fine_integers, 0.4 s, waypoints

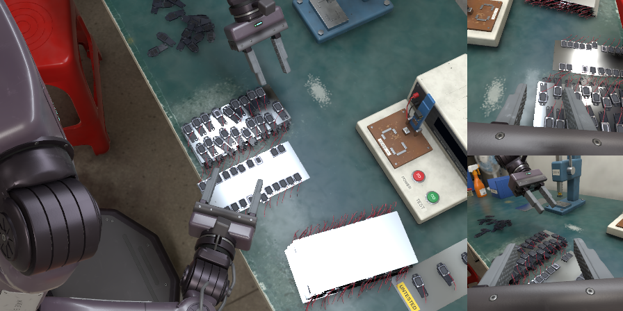R 381 -123 146, 67 72 -17, 73 -68 0, 70. L 560 62 111, 3 -75 -67, -100 -4 0, 45. Camera 124 -583 1437, 20 36 -91, 89 -46 1
38134,-12340,14551,-19044,-8288,-15989,7044,55957,6160,11075,17583,-16958,7899,4532

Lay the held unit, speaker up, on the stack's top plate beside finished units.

38133,-12366,14545,-19085,-8298,-15992,7044,55982,7182,12677,17626,-16991,7807,4532
